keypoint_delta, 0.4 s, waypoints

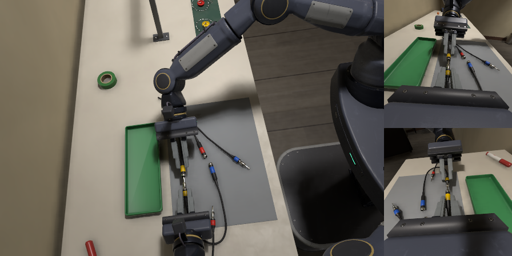R -92 749 282, 10 53 -84, -99 0 -12, 12. L -83 751 196, -10 38 92, 99 0 11, 12. Camera 795, -8 89 46, 100 9 0

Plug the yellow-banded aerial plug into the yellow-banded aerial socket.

R500500499488500499512500502 L501500489488500499512500502
